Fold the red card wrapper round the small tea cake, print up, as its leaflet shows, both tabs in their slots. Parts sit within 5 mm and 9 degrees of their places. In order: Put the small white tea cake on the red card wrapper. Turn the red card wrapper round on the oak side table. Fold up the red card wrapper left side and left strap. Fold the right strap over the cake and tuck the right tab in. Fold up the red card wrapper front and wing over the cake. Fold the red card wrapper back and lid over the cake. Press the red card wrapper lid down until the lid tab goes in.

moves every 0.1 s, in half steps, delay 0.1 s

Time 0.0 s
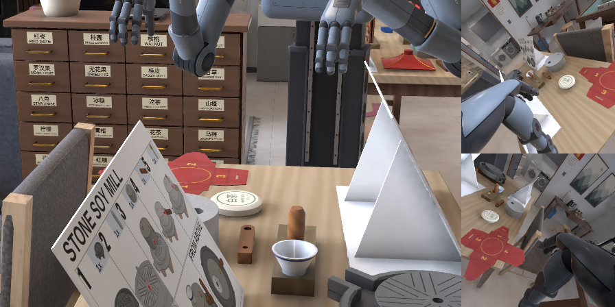C518 R447570675500600499469499405096t517487622i529606624m506607625r482607621e475595743 L548576630500600500530500595096t517513622i529394623m506393625r482393621e629578670

hold
B505500499
B518500496
B534500492
B543500489
B543500489
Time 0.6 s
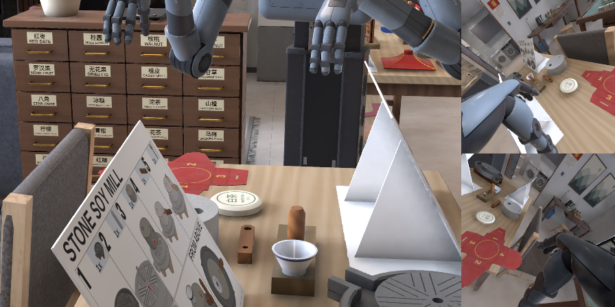C518 R443570668500600498468498405096t517487622i529606624m506607625r482607621e472595737 L544576622500600500532500595096t517513622i529394623m506393625r482393621e626578662

B534500491
B518500495
hold
hold
hold
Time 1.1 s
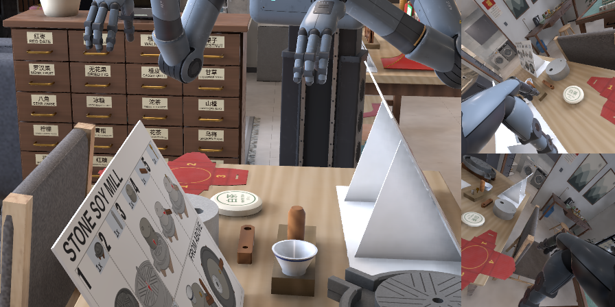C518 R437570658500600499466499406096t517487622i529606623m506607625r482607621e467595725 L537576610500600500534500594096t517513622i529394623m506393625r482393621e619578646

hold
hold
hold
hold
hold
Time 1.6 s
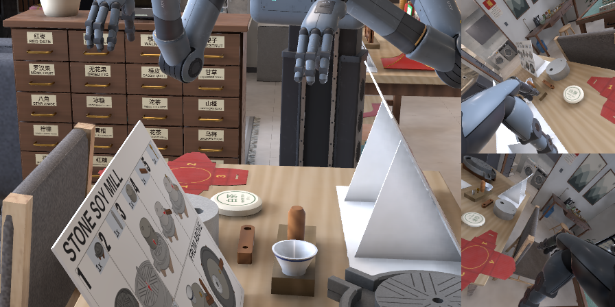C518 R437570658500600499466499406096t517487622i529606623m506607625r482607621e467595726 L537576610500600500534500594096t517513622i529394623m506393625r482393621e619578647

hold
hold
Rt500498500i500503499m500501500
Rt500492496i501510495m500506497r500503499
Rt500484491i502521488m500514491r499509495
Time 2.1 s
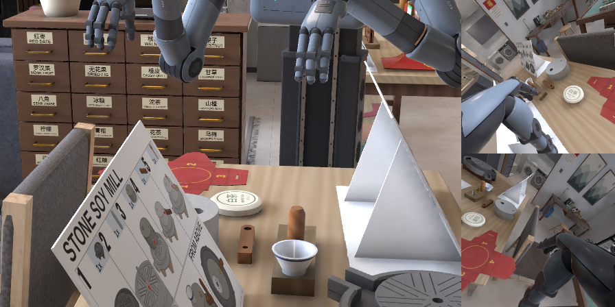C518 R437570658500600499466499406096t517484621i529609622m506609624r482607621e467595726 L537576610500600500534500594096t517513622i529394623m506393625r482393621e619578647

Rt500481488i502519486m500516488r498518488
Rt500484488i502516488m500517487r498519486
Rt500490492i501509491
Ri501504495m500507494r499508493
hold
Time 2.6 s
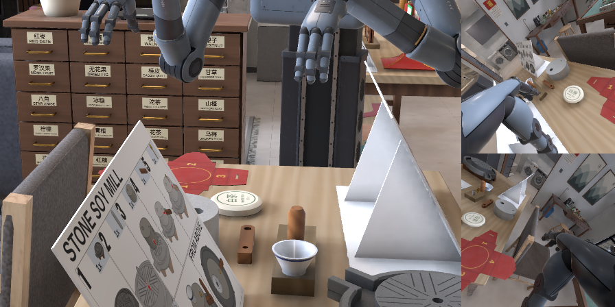C518 R437570658500600499466499406096t517464607i532630608m506629609r480628606e467595726 L537576610500600500534500594096t517513622i529394623m506393625r482393621e619578647

Rt500501501i499495503m500499501r500498501
R508504491500498500500t500506505i499491507m500493506r501491507
R521512478500494500500t500510509i499489509m500489510r501489509
R534520462500490500500t500508507i500499501m500499500r501495504
R545526450500488500500t500501500i500499501m500500501r500498501
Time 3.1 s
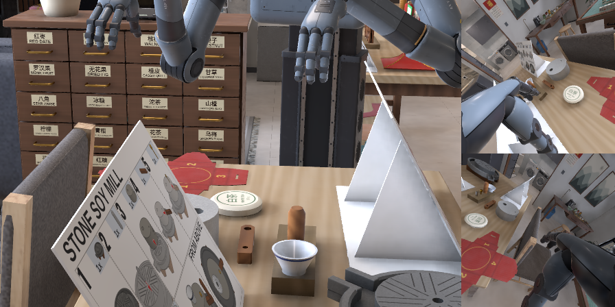C518 R441573653500600499470499405096t517472614i531621614m506623615r481621612e468596725 L537576610500600500534500594096t517513622i529394623m506393625r482393621e619578647

R553530441500484500500t500501501i500497502m500497503r500498502
R559534433500482500500t500506503i500496502m500498501r500498502
R561536429500482500500t500516508i500490504m500494501
R561538429499482498500t500499500i500499501m500497501
R562536431499482498500t500501500i500500501m500499501
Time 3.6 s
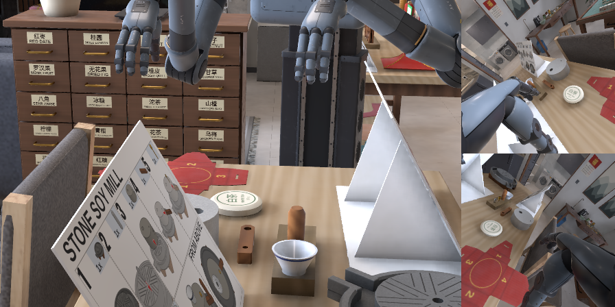C518 R457582635500600500486500401096t517480619i530615617m506619615r481619614e471596721 L537576610500600500534500594096t517513622i529394623m506393625r482393621e619578647

R562536431498482501500t500507503i500496502m500497502
R564536430497482500500t500494497i500501500m500502500
R564536430499482498500t500495498i500502499m500500501
R563536428500480500500e493488467
R561538429500480500500e485486466
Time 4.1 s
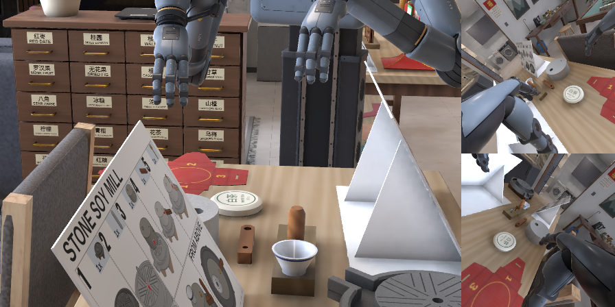C518 R475592615500600501504501400096t517475616i530617616m506620617r481619614e472594713 L537576610500600500534500594096t517513622i529394623m506393625r482393621e619578647

R560538431499482498500e497488461
R561536429497482500500e510488458
R564534430497482500500e495478455
R562536431499482498500e489474452
R553538438499484498500
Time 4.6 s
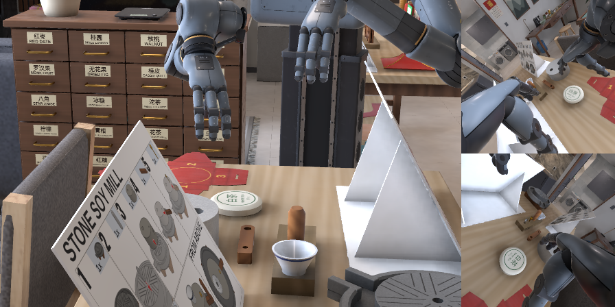C518 R490602598499600501520501402096t517474616i530618616m506619617r481619614e471590703 L537576610500600500534500594096t517513622i529394623m506393625r482393621e619578647

R547540446499484498500e505480462
R534544459497484500500e490480475
R521550475497486500500e489488486
R510550487499490498500
R502542493499492498500
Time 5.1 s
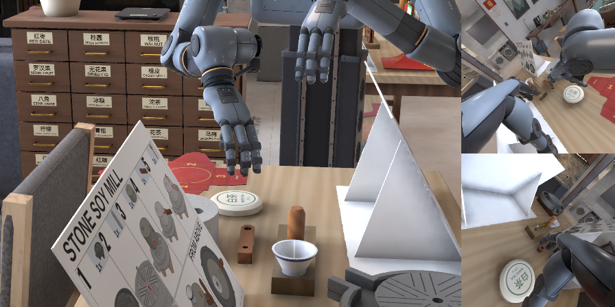C518 R500615586499600501534501406096t517474616i530618616m506619617r481619614e470585693 L537577610500600500534500594096t517513622i529394623m506393625r482393621e619578647

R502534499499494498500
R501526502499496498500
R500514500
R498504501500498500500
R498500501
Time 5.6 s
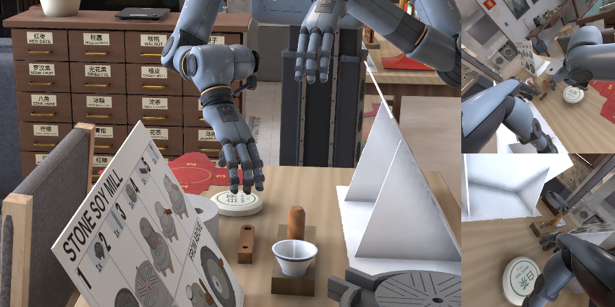C518 R500622586500600500538500407096t517474616i530618616m506619617r481619614e471585694 L537576610500600500534500594096t517513622i529394623m506393625r482393621e619578647

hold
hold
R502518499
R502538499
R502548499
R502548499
